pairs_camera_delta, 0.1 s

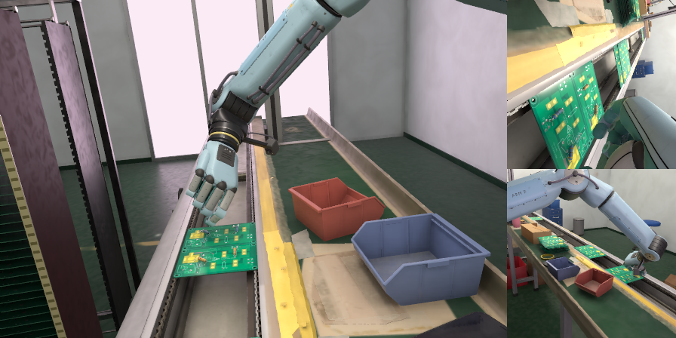R -90 91 667, -47 88 10, 28 26 -93, 21, tips 17 22 106, 17 72 107, 7 43 74, -10 40 66, -21 39 60. Camera 302, -10 -95 -30

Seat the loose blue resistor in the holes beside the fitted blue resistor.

position x=+0 y=+2 z=+0 rotation rx=-1.5 ry=-4.4 rz=+1.0 grip=+1 thumb thumb_x=+0 thumb_y=-1 thumb_z=+1 index index_x=+0 index_y=+0 index_z=+0 middle middle_x=+0 middle_y=+0 middle_z=+0 ring ring_x=+0 ring_y=+0 ring_z=+0 little little_x=+0 little_y=+0 little_z=-1
